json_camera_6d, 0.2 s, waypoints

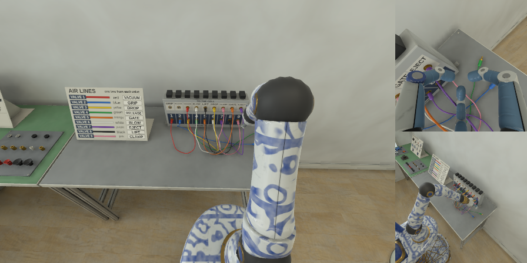R 287 -72 851, 30 -2 95, 28 96 -6, 26, tips 0 -21 132, 18 11 132, -18 10 132. Base. Head 0 48. Camera 1595, 0 -67 -74
{"arm": {"position": [0.287, -0.072, 0.851], "rotation": [0.913, -0.288, -0.290, 0.281, 0.957, -0.065], "gripper": 0.026, "thumb": [0.000, -0.021, 0.132], "index": [0.018, 0.011, 0.132], "middle": [-0.018, 0.010, 0.132]}, "base": [0.000, 0.000, 0.000], "head": [0.000, 0.836]}

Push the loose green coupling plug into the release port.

{"arm": {"position": [0.301, -0.063, 0.861], "rotation": [0.943, -0.045, -0.328, 0.019, 0.997, -0.081], "gripper": 0.026, "thumb": [0.000, -0.021, 0.132], "index": [0.019, 0.011, 0.133], "middle": [-0.018, 0.010, 0.132]}, "base": [0.000, 0.000, 0.000], "head": [0.000, 0.836]}
